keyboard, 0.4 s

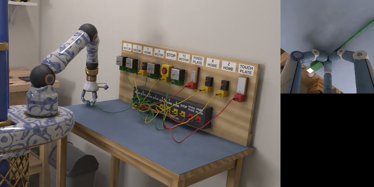R -259 572 2071, 0 100 -1, -47 -1 -88, 4, tips 0 -8 131, 11 6 130, -8 6 132. Base. Camera 582, 2 23 97, 100 -7 0

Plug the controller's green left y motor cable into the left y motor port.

> r30 x4 middle 0 -1 1
